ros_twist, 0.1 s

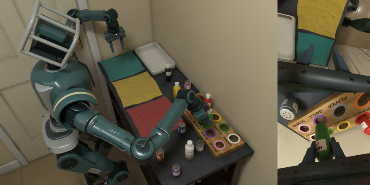R 596 -363 941, 51 -14 -85, 26 97 0, 38. L 373 246 1056, 1 -1 -100, -100 -1 -1, 50. Base. Camera 89 -1001 1897, 21 69 -69, 92 -38 -11

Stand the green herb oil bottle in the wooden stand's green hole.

right_twist: {linear: {x: 0.145, y: -0.013, z: -0.024}, angular: {x: 0.00, y: -0.02, z: 0.27}}
right_gripper: {position: 0.035}
left_twist: {linear: {x: 0.000, y: 0.000, z: 0.000}, angular: {x: 0.00, y: 0.00, z: 0.00}}
left_gripper: {position: 0.050}
cmd_vel: {linear: {x: 0.000, y: 0.000}, angular: {z: 0.00}}
